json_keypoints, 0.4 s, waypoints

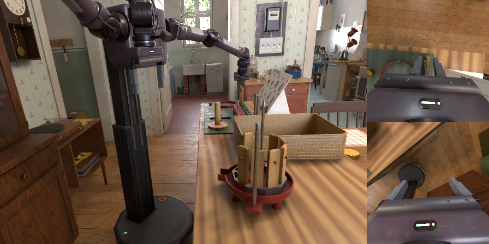R 392 -348 338, 0 0 -100, 0 -100 0, 110. L 281 831 136, -22 40 -89, 88 47 0, 28. Base. Camera 874 -887 447, -53 79 -31, 84 54 -6
{"right": {"points": [392.4, -348.1, 457.5, 392.1, -283.4, 337.4, 392.1, -413.4, 337.7]}, "left": {"points": [307.1, 782.6, 243.0, 302.1, 841.7, 136.0, 259.9, 819.3, 136.2]}, "base": [0.0, 0.0, 0.000]}

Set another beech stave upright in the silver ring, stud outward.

{"right": {"points": [392.5, -348.9, 457.2, 392.3, -284.1, 337.1, 392.3, -414.1, 337.3]}, "left": {"points": [306.4, 783.2, 237.2, 302.1, 841.5, 129.7, 259.7, 819.6, 130.1]}, "base": [0.2, -0.1, 0.000]}
